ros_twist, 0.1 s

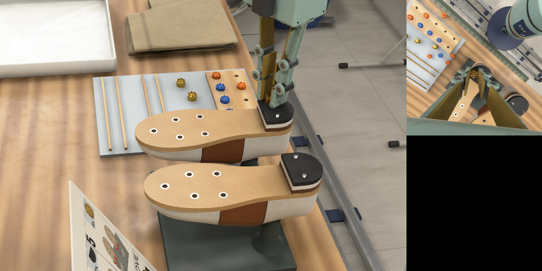R 483 -128 1074, 0 0 -100, -52 86 0, 20. Base. Camera 818 810 1737, -17 -77 -62, -98 18 5

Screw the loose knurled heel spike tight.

twist: {linear: {x: 0.000, y: 0.000, z: 0.000}, angular: {x: 0.00, y: 0.00, z: -0.82}}
gripper: {position: 0.010}
cmd_vel: {linear: {x: 0.000, y: 0.000}, angular: {z: 0.00}}
